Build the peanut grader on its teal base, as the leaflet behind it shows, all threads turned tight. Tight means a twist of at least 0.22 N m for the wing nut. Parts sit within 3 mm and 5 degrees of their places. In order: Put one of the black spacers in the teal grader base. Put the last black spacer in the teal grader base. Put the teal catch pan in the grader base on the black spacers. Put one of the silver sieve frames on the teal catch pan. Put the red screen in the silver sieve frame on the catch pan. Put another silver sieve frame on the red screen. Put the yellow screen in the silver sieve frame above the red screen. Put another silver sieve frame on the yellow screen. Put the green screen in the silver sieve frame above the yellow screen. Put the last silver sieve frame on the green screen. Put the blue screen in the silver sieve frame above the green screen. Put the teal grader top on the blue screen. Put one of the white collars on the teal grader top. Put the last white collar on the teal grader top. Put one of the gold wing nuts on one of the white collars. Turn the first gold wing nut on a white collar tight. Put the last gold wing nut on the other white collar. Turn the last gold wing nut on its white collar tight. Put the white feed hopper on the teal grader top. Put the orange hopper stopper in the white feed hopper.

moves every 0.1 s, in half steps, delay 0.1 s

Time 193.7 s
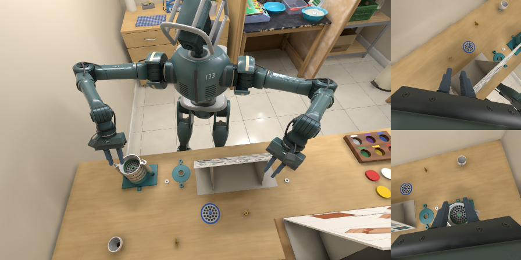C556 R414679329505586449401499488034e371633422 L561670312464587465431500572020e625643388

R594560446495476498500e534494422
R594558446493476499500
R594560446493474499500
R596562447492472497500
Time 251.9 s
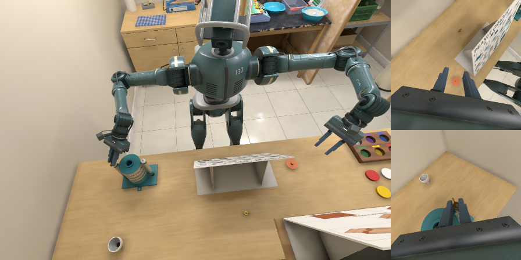C556 R395696340462570440416500554017e396664444 L617670334458587473445500584034e658631422

hold
hold
hold
R500502498503500497500
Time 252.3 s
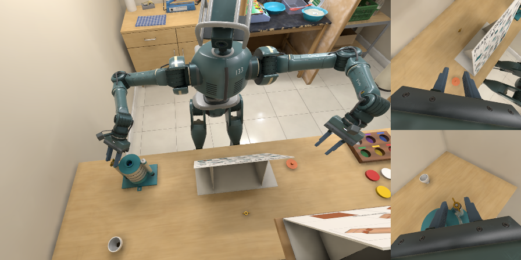C556 R395696340462570440416500554040e396664444 L617670334458587473445500584034e658631422

R498506498514502491500
R498508498525502482500
R500506500528500480500
R500504502529500482500
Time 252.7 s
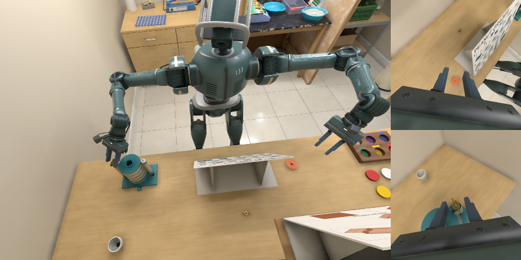C556 R395697340466579448416500554040e395662440 L617670334458587473445500584034e658631422

R500502502529500482500
R502502502529500482500
R502502502529500482500
R501502504529500482500
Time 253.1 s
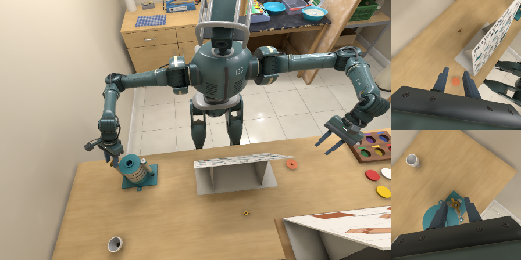C556 R395698340479592467416500554040e394657431 L617670334458587473445500584034e658631422

R501500504529500482500
R502500502529502484500
R502500502529502484500
R508500507525496484500
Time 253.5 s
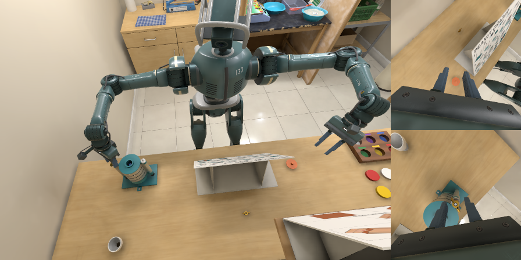C556 R396698341493599488416500554040e394651421 L617670334458587473445500584034e658631422

R523502513514486491500
R537502519503478497500
R540500514500474500500
R535500501500474500500
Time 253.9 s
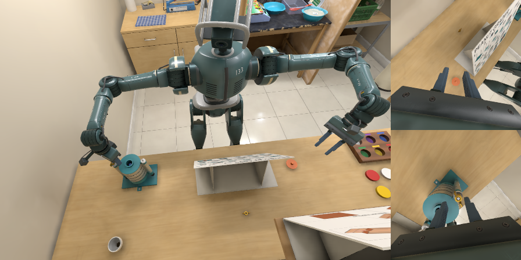C556 R400698343500600500411500546040e395649417 L617670334458587473445500584034e658631422

R528502486500474500500
R521500473500472500500
R507500466500472500500
R494500464500474500500
